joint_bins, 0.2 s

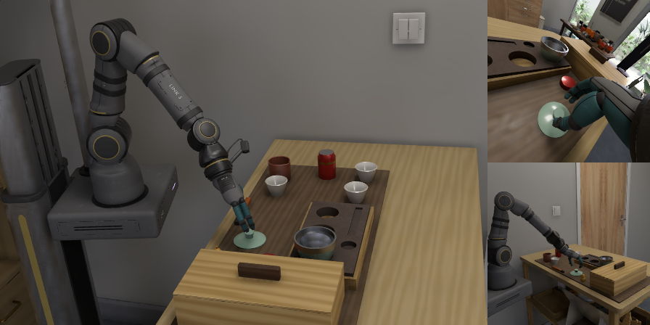R joints -8 6 -34 132 -67 16 118, 418 -212 63, 29 7 -95, 25 -97 0, 42, tips 12 12 105, 18 66 105, 4 67 105. Torso joints 515. Base. Camera 576 -1406 767, -12 90 -42, 99 9 -8

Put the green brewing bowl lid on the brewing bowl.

123 139 122 130 101 120 161 132 128 128 128 128 128 128 128 128 128 128 128 128 128
